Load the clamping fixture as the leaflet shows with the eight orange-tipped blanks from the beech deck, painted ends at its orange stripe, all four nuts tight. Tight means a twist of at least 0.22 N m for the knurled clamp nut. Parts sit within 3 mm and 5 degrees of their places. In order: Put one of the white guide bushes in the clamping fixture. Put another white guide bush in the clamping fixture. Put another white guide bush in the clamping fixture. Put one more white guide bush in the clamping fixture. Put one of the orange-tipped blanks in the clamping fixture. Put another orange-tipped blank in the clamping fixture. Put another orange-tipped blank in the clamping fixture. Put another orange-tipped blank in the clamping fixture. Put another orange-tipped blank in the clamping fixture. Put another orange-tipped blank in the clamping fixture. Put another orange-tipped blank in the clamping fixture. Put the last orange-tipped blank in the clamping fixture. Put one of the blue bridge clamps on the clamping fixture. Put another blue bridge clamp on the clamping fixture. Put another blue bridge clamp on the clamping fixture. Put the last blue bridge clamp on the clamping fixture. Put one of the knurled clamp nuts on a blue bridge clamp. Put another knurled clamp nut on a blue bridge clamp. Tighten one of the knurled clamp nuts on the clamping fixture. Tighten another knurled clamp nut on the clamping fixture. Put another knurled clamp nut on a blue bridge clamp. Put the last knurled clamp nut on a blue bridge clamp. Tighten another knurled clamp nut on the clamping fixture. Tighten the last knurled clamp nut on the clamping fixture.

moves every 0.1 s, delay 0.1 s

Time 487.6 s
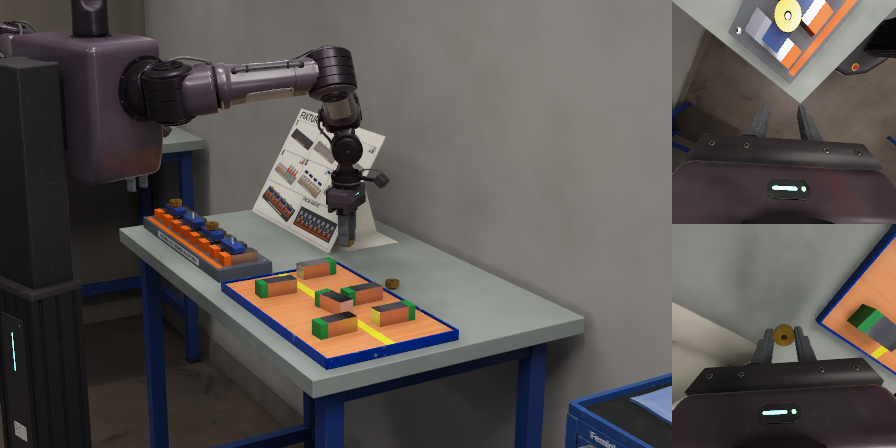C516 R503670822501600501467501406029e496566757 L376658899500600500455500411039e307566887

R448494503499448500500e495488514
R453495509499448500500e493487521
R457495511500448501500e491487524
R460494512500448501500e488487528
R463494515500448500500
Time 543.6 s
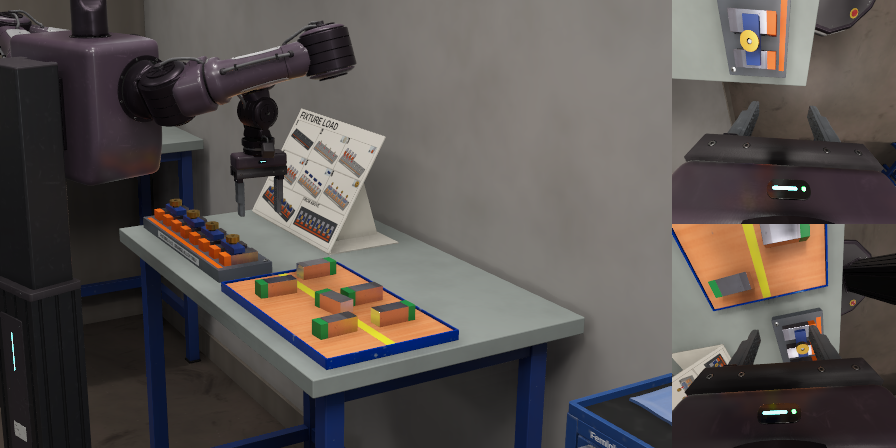C516 R459645796500600500407500462070e495552736 L377645899500600500411500454070e307561886

hold
hold
hold
hold
hold
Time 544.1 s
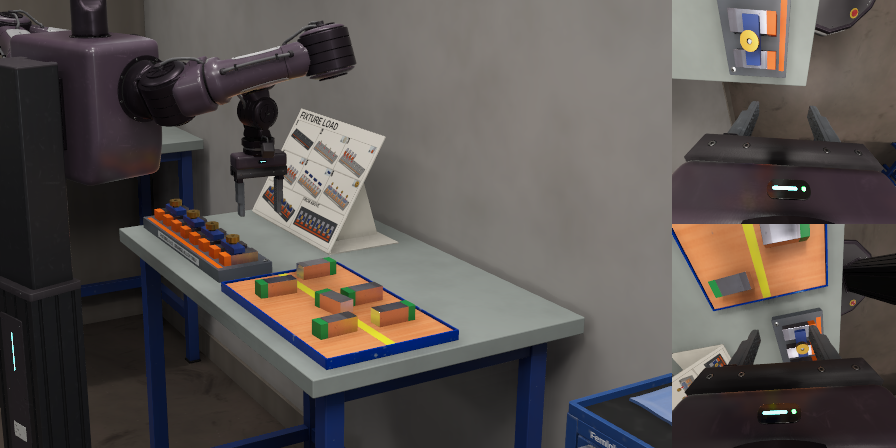C516 R459645796500600500407500462070e495552736 L377645899500600500411500454070e307560886

done
